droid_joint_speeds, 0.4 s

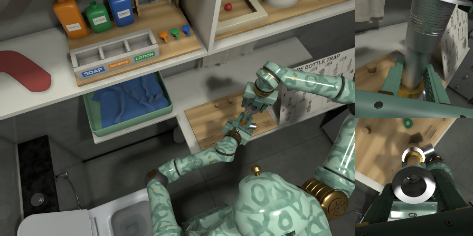R joints 139 46 -114 105 -98 108 -120, 470 -229 1081, -1 0 -100, -65 -76 1, 63. L joints 67 2 -80 103 18 -56 -110, 468 -227 985, 55 -80 -24, -83 -56 -1, 31. Torso joints 267. Base. Camera 163 199 1898, 41 -14 -90, -35 -94 -1

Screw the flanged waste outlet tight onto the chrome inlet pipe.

[-0.04, 0.02, 0.00, 0.03, -0.02, -0.05, 0.04, 0.52, 0.00, 0.00, 0.00, 0.00, 0.00, 0.00, 0.00, 0.81, 0.000, 0.000, 0.000, 0.000]
